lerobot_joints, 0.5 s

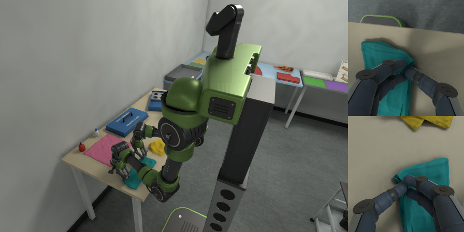R joints -18 4 91 -7 -75 -160, 467 -98 27, -32 1 -95, -95 3 32, 0, tips 0 -7 144, 12 5 146, -12 6 146. L joints -18 4 91 -7 -75 -161, 466 97 27, -32 -1 -95, 95 1 -32, 0, tips 0 7 145, 12 -7 146, -12 -5 146. Torso joints 699. Base. Camera -83 687 1014, 32 -76 -56, -90 -42 6
{"right_j1.pos": -17.6, "right_j2.pos": 4.0, "right_j3.pos": 91.1, "right_j4.pos": -7.2, "right_j5.pos": -75.1, "right_j6.pos": -160.2, "right_grip.pos": 0, "right_thumb_x.pos": 0.0, "right_thumb_y.pos": -7.1, "right_thumb_z.pos": 144.0, "right_index_x.pos": 11.5, "right_index_y.pos": 4.9, "right_index_z.pos": 146.0, "right_middle_x.pos": -11.5, "right_middle_y.pos": 5.9, "right_middle_z.pos": 146.0, "left_j1.pos": -17.5, "left_j2.pos": 4.0, "left_j3.pos": 91.0, "left_j4.pos": -6.5, "left_j5.pos": -74.8, "left_j6.pos": -161.3, "left_grip.pos": 0, "left_thumb_x.pos": 0.0, "left_thumb_y.pos": 6.6, "left_thumb_z.pos": 144.8, "left_index_x.pos": 11.5, "left_index_y.pos": -7.2, "left_index_z.pos": 146.3, "left_middle_x.pos": -11.5, "left_middle_y.pos": -5.3, "left_middle_z.pos": 146.0, "t1.pos": 698.5, "forward.pos": 0.0, "left.pos": 0.0, "turn_left.pos": 0.0}

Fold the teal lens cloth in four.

{"right_j1.pos": -16.7, "right_j2.pos": 7.5, "right_j3.pos": 87.0, "right_j4.pos": -6.7, "right_j5.pos": -74.9, "right_j6.pos": -161.2, "right_grip.pos": 0, "right_thumb_x.pos": 0.0, "right_thumb_y.pos": 20.3, "right_thumb_z.pos": 127.3, "right_index_x.pos": 11.5, "right_index_y.pos": -15.9, "right_index_z.pos": 134.5, "right_middle_x.pos": -11.5, "right_middle_y.pos": -16.2, "right_middle_z.pos": 133.6, "left_j1.pos": -16.8, "left_j2.pos": 7.5, "left_j3.pos": 86.8, "left_j4.pos": -6.5, "left_j5.pos": -74.9, "left_j6.pos": -162.1, "left_grip.pos": 0, "left_thumb_x.pos": 0.0, "left_thumb_y.pos": -21.6, "left_thumb_z.pos": 126.0, "left_index_x.pos": 11.5, "left_index_y.pos": 16.0, "left_index_z.pos": 133.9, "left_middle_x.pos": -11.5, "left_middle_y.pos": 17.9, "left_middle_z.pos": 133.4, "t1.pos": 698.5, "forward.pos": 0.0, "left.pos": -0.2, "turn_left.pos": 0.0}
